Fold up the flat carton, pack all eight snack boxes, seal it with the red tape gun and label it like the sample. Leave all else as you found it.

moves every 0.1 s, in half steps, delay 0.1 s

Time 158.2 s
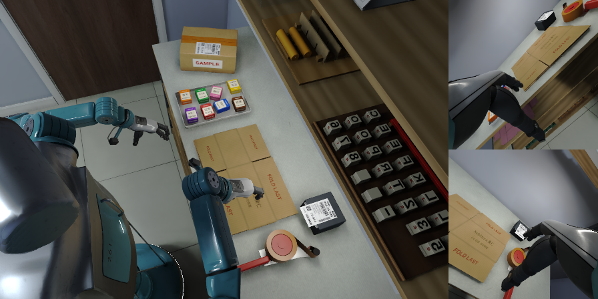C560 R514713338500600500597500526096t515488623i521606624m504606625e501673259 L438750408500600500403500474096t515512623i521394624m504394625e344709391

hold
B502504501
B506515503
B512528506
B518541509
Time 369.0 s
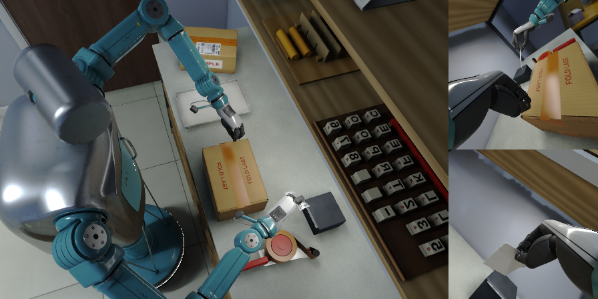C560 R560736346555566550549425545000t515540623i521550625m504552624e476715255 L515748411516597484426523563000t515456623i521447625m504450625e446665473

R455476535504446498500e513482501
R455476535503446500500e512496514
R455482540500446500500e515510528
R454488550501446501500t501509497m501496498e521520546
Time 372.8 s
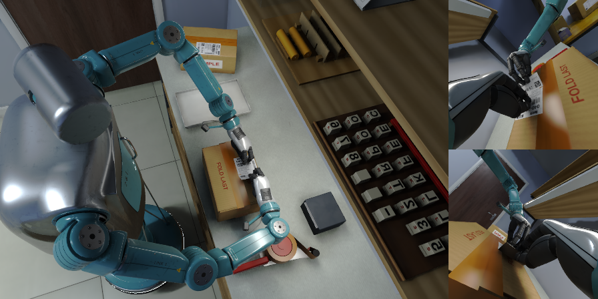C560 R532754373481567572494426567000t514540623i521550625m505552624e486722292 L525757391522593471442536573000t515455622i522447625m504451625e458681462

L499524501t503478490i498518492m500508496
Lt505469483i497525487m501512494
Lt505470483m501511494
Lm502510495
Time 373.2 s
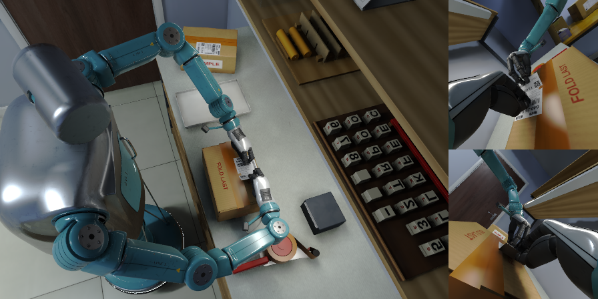C560 R532754373481567572494426567000t514539623i521550625m505552624e486722292 L525758391522593471443536573000t513451621i520448625m503452623e458681462

hold
L497516503t506471483
L499502504t506472484
L501490496
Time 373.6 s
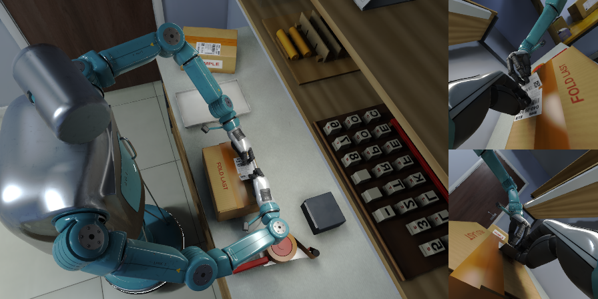C560 R532754373481567572494426567000t514540623i521550625m505552624e486722292 L525758391522593471442536573000t514450621i522448625m503452623e458681462

L506488478
L507498469t505476486i498521489m502509496
L506520476t504483490i498516492m502506497
Rt501505499i500495499m500497499 L504530490t502491495i500510496m502503499
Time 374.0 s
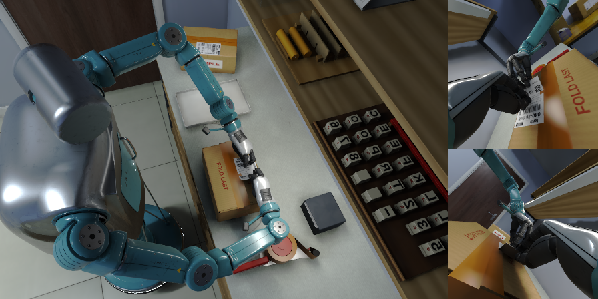C560 R532754373481567572494426567000t515539623i521550625m505552624e486722292 L526757387521594472442535573000t513449621i521448625m502452624e460681459

R499500501t500501500i500499500m500499500 L499524499t502497497i501506498m501500501
R499500501t500499500i500501500m500501500 Lt500503500i501503500m500498503
R500498503t500499500i500503501m500502500 Lt500495497i498507497m500500501
R501498501t501498500i500506501m500503500 Lt502481490i496517492m500504499
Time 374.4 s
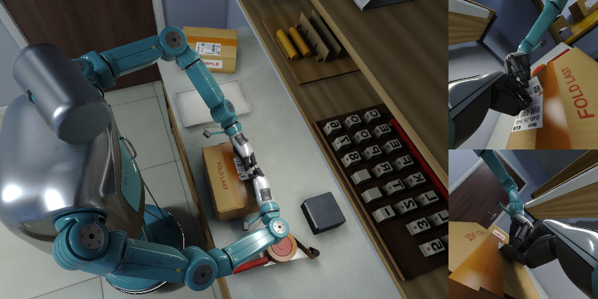C560 R531753373481567572494426567000t514538624i521549625m505552624e486722291 L527758386522593472442536573000t515452621i523447626m504454622e460682459

R503496497t501498500i500505500m500503500 Lt504471483i496524486m501508496
R504496493t501491500i500511499m500508500
R505498486t502489500i500514500m500509501 Lt505473484
R507498477t503489500i500513500m500508501
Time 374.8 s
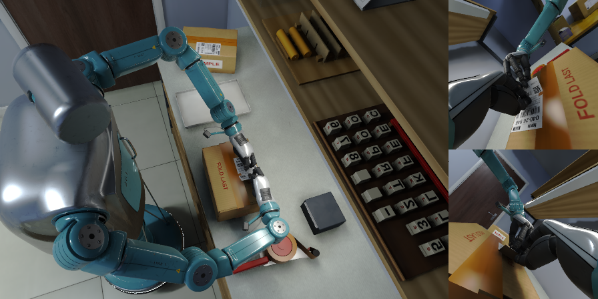C560 R531753373481567572494426567010t513532624i521555626m504558624e486722291 L527758386522593471442536573000t515449620i522449625m505453622e460683459

R510496468t504492500i500507500
R514496461m500502501 Lt505474485i497524487
R516496453
R518496454 Lt504479488i498520490m500509497
